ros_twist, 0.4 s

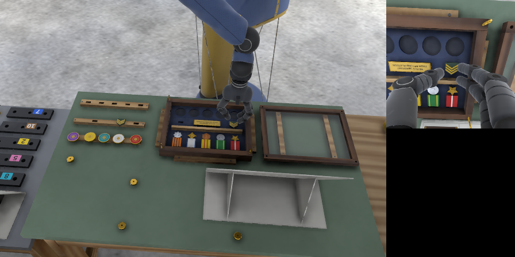R 565 -560 72, 0 1 -100, 66 75 0, 26, tips 0 -25 177, 15 23 178, -15 23 178. Base. Camera 1185 -1227 1094, -51 38 -78, 59 81 1

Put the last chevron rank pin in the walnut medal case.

twist: {linear: {x: -0.094, y: -0.118, z: 0.099}, angular: {x: 0.00, y: 0.00, z: 0.00}}
gripper: {position: 0.026}
thumb: {thumb_x: 0.000, thumb_y: 0.000, thumb_z: 0.000}
index: {index_x: 0.000, index_y: 0.000, index_z: 0.000}
middle: {middle_x: 0.000, middle_y: 0.000, middle_z: 0.000}
cmd_vel: {linear: {x: 0.000, y: 0.000}, angular: {z: 0.000}}
